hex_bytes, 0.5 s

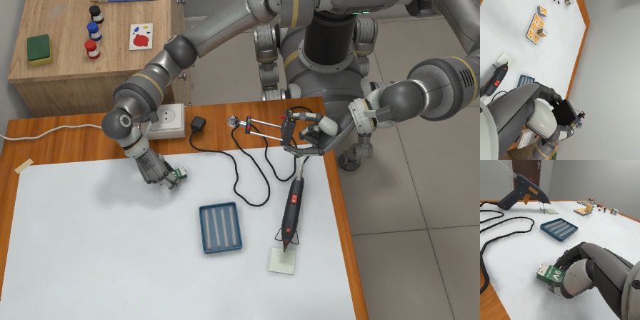R -204 1095 633, 38 91 18, 41 0 -91, 21, tips 12 22 105, 20 55 105, 5 56 105, -8 33 49, -18 33 44. L 72 723 509, -96 -21 17, 26 -81 52, 38, tips 12 -15 104, 20 -65 105, 5 -65 105, -9 -36 47, -18 -35 43. Camera 1116, -2 85 53, 100 3 0

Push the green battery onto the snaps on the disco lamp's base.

89080274A85038B8CFEAA7FB7B782280582F81880382B8197FB8107E17FC80D7F8800800800800800800B54800800800800800800800800800800800800800800800
